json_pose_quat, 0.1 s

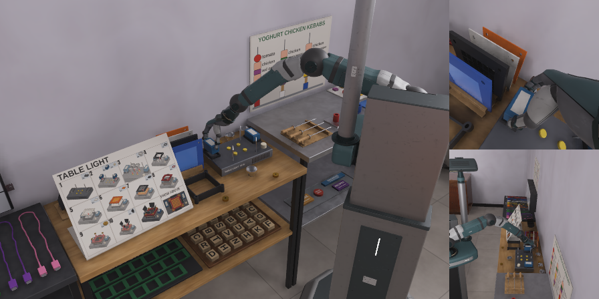R 35 738 99, -34 7 -94, 46 88 -10, 63, tips 15 5 124, 21 83 125, 5 83 123. Base. Camera -1278 0 1033, 75 38 -54, 44 -90 -3
{"arm": {"position": [0.035, 0.738, 0.099], "rotation": [0.177, -0.242, -0.954, 0.007], "gripper": 0.063, "thumb": [0.015, 0.005, 0.124], "index": [0.021, 0.083, 0.125], "middle": [0.005, 0.083, 0.123]}, "base": [0.000, 0.000, 0.000]}

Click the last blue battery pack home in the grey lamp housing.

{"arm": {"position": [0.035, 0.737, 0.095], "rotation": [0.181, -0.246, -0.952, 0.006], "gripper": 0.048, "thumb": [0.021, 0.064, 0.106], "index": [0.020, 0.046, 0.115], "middle": [0.005, 0.062, 0.117]}}
